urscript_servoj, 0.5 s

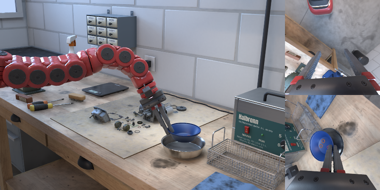R joints 91 25 -13 7 -30 -27 -67, 212 -871 82, -23 -48 -85, -2 87 -49, 4. L joints 49 35 -31 5 16 -39 19, 655 168 217, 0 0 -100, 0 100 0, 80. Torso joints 736. Camera -819 -814 526, 95 3 -30, 3 -100 0
servoj([1.5967, 0.4329, -0.2272, 0.1246, -0.5242, -0.4771, -1.1693]) # right
rq_move(242) # right
servoj([0.8480, 0.6157, -0.5354, 0.0924, 0.2743, -0.6866, 0.3381]) # left
rq_move(0) # left
set_torso([0.736])

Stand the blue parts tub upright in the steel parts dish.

servoj([1.5720, 0.4275, -0.2032, 0.1024, -0.5207, -0.4415, -1.1342]) # right
rq_move(241) # right
